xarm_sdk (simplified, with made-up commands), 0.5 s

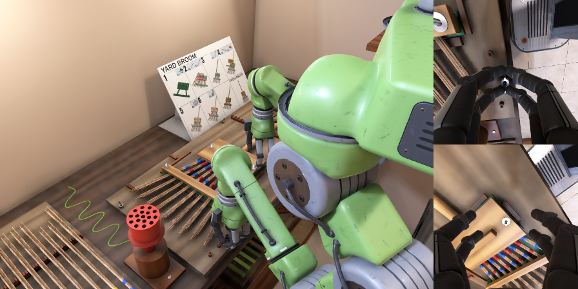R 387 -144 97, 0 0 -100, -77 64 0, 83, tips 19 -52 146, 18 47 147, -18 47 147, -18 -47 147. L 292 126 39, 0 0 -100, -99 17 0, 0, tips 18 6 146, 18 -7 146, -18 -8 146, -18 7 147. Base. Camera -34 554 748, 52 -61 -60, -77 -64 -2
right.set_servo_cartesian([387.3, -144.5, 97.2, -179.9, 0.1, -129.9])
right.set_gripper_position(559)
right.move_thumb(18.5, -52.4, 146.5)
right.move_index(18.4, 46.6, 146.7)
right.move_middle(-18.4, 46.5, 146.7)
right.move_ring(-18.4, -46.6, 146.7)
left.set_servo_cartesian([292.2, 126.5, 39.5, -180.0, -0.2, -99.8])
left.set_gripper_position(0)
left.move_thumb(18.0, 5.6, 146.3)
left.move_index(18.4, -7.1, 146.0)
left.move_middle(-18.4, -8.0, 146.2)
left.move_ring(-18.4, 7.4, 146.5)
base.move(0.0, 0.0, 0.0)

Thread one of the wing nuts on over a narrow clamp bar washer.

right.set_gripper_position(319)
right.move_thumb(18.5, -36.2, 146.5)
right.move_index(18.4, 24.3, 146.8)
right.move_middle(-18.4, 24.2, 146.7)
right.move_ring(-18.4, -24.6, 146.8)
left.set_servo_cartesian([292.3, 126.4, 39.6, -180.0, -0.2, -99.8])
left.set_gripper_position(3)
left.move_thumb(18.0, 2.7, 145.2)
left.move_index(18.4, -3.5, 144.3)
left.move_middle(-18.4, -4.0, 144.3)
left.move_ring(-18.4, 3.0, 144.6)
base.move(0.1, -0.1, 0.0)
